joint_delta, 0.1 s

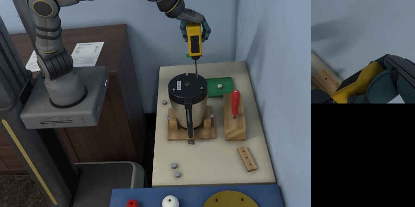R joints 51 13 53 87 -10 46 2, 554 -23 395, 2 3 -100, 100 1 2, 36, tips 12 12 104, 18 60 105, 4 61 105. Torso joints 527. Base. Camera 550 -928 952, -13 73 -67, 99 6 -13

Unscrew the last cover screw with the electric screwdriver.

R489545481473471494487485t503535489i499477492m500487495 B500500500
